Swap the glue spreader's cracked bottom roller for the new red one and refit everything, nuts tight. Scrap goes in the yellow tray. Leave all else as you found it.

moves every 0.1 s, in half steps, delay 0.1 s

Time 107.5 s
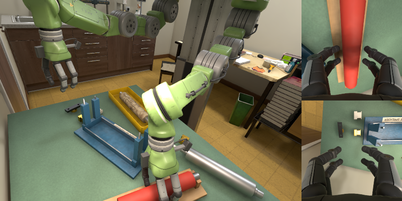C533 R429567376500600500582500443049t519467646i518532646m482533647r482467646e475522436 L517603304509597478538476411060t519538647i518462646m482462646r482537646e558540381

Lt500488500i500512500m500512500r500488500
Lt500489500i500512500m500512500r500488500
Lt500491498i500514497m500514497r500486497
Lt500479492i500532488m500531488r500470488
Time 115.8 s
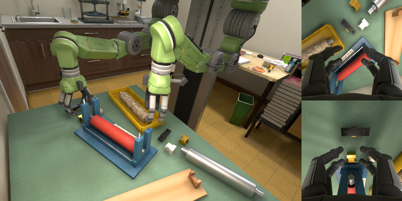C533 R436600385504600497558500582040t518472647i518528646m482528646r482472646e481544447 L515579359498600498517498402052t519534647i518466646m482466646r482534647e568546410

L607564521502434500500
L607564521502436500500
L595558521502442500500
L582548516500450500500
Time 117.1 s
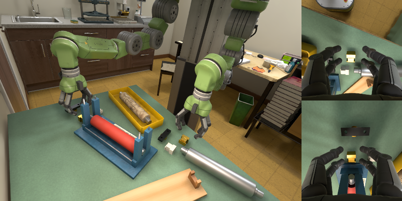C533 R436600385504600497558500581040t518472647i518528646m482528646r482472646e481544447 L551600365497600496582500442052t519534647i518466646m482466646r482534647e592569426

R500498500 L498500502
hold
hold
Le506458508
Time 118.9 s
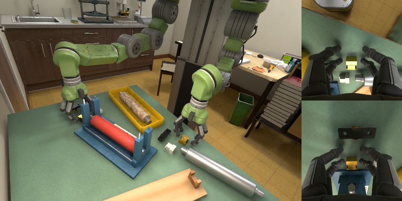C533 R436609384504600497558500581040t518472647i518528646m482528646r482472646e481548447 L550609365497600497581500441052t519534647i518466646m482470646r482531647e593572427

Lm500521493r500479494
Lm500520492r500480492
Lm500520492r500480492
hold
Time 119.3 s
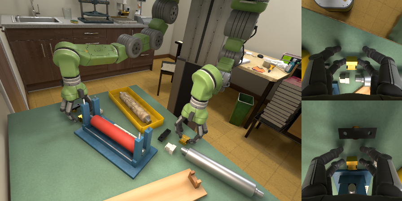C533 R436609384504600497558500581040t518472647i518528646m482528646r482472646e481548447 L550609365498600497581500441052t519534647i518466646m482480644r482521645e593572427

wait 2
Rm500490502r500510502
Rm500479493r500521493
Rm500479493r500521493
Rm500480492r500520492
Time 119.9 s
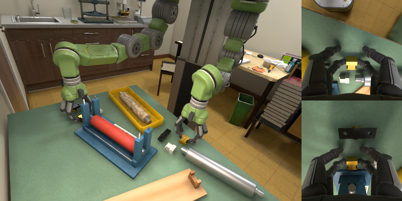C533 R436609384504600497558500581040t518472647i518528646m482521647r482479647e481548447 L550609365498600497581500441052t519534647i518466646m482480644r482521645e593572427

Rm500480492r500520492
hold
hold
hold
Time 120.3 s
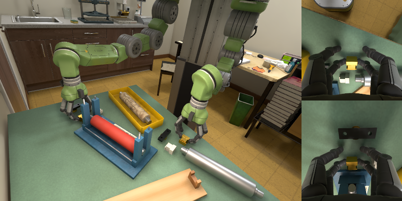C533 R436609384504600497558500581040t518472647i518528646m482520646r482480646e481548447 L550609365498600497581500441052t519534647i518466646m482480644r482521645e593572427

hold
R502488502 L498482498500504500500
R502476502e498496498 L492466494500510500500e490468488
R502460502 L480452483500524500500
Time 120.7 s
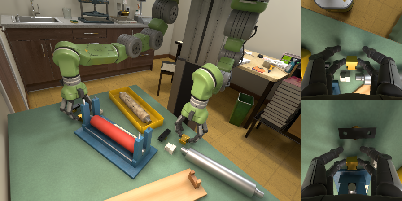C533 R436607384504600497558500581040t518472647i518528646m482520646r482480646e481547447 L550607364498600497579500439052t519534647i518466646m482480644r482521645e593572427

R502448502 L471444473500538502500
R504434500 L455428457500554502500
R502424500 L443414446500568502500
R502424500 L437404442500574502500
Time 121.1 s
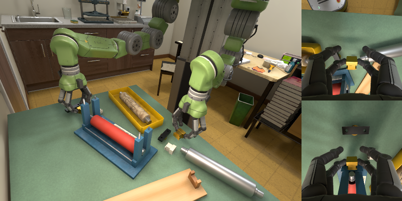C533 R436596384503600497558500581040t518472647i518528646m482520646r482480646e481544447 L542594357496600498556501417052t519534647i518466646m482480644r482521645e587561419

R504432500500500498500 L437404442500576504500
R508438496 L437412442500576504500
R512442494498500498500e498456492 L437424442500576506500e469452459
R522452489498500496500 L434448438498578506500
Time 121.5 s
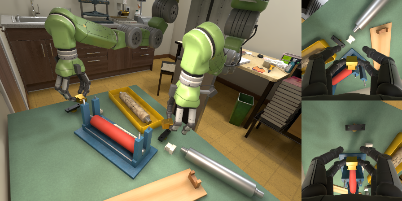C533 R437582383504600497558500581040t518472647i518528646m482520646r482480646e481536446 L528576345495600502503503400052t519534647i518466646m482480644r482521645e576540404

R530460483498500496500 L432470434498580506500
R537474479498500496500 L441490444498568506500
R537484479498500496500 L457506459498552508500
R532490483498500496500 L475520477498534506500
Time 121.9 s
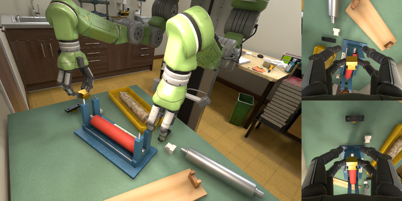C533 R442576379506600495558500581040t518472647i518528646m482520646r482480646e482530444 L516570333494600506457502410052t519534647i518466646m482480644r482521645e565529390

R524494491 L488528490498518504500
R514496498498500498500 L498522500
L502506502498502502500
L502498502498500502500
